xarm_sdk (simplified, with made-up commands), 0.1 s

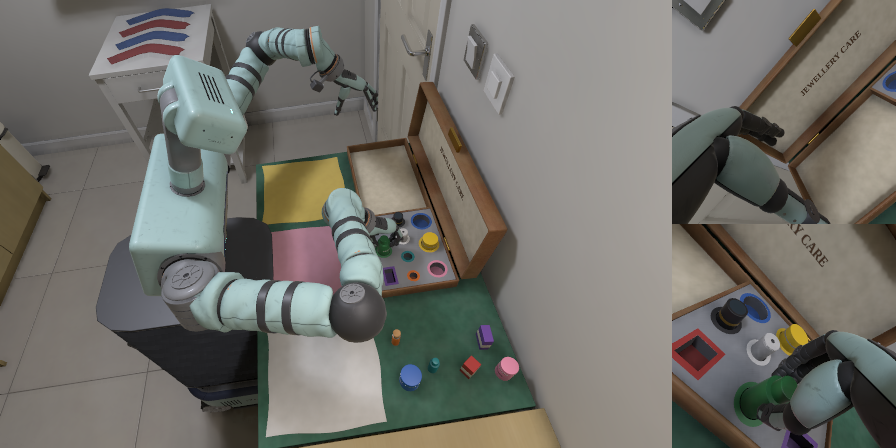R 514 -47 69, 3 1 -100, 100 0 3, 24, tips 13 20 104, 18 57 106, 3 57 105. L 494 249 262, 0 0 -100, -100 0 0, 81, tips 13 10 103, 18 -89 104, 3 -90 105. Base. Camera 374 -582 883, 3 60 -80, 99 -13 -7
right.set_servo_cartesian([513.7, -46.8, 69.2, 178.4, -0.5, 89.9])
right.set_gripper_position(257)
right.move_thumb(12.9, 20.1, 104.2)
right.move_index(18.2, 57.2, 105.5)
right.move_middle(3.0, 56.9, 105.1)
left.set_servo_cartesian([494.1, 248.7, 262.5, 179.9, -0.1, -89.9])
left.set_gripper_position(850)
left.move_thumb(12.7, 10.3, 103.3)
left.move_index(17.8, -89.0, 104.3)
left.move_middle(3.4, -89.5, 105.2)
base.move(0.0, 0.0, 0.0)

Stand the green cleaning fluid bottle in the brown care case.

right.set_servo_cartesian([513.7, -46.6, 64.0, 178.5, -0.5, 89.9])
right.set_gripper_position(100)
right.move_thumb(13.8, 32.5, 101.1)
right.move_index(17.6, 47.8, 103.2)
right.move_middle(3.3, 53.2, 103.8)
left.set_servo_cartesian([494.1, 248.9, 262.5, 179.9, 0.0, -89.9])
